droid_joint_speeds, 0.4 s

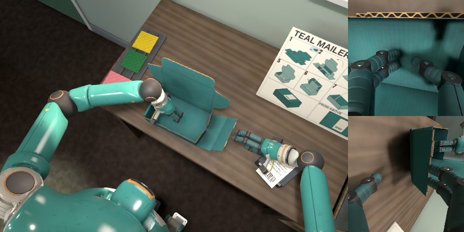R joints 55 60 -55 76 133 -64 -88, 491 -183 84, -3 82 -58, -4 57 82, 74, tips 0 -49 147, 12 42 147, -12 42 146. L joints 57 40 -51 96 -114 84 148, 466 100 22, 6 -21 -98, 0 98 -21, 17, tips 0 17 144, 12 -17 147, -12 -18 147. Torso joints 483. Base. Camera 228 -149 1042, 22 23 -95, 51 -85 -8

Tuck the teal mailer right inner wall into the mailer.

[0.14, -0.07, -0.19, 0.20, -0.38, 0.22, 0.39, 0.72, 0.000, 0.073, -0.008, 0.000, -0.047, -0.008, 0.000, -0.047, -0.008, 0.00, 0.01, 0.00, 0.01, 0.00, 0.00, 0.00, 0.74, 0.000, 0.000, 0.000, 0.000, 0.000, 0.000, 0.000, 0.000, 0.000, 0.000, 0.000, 0.000, 0.000]
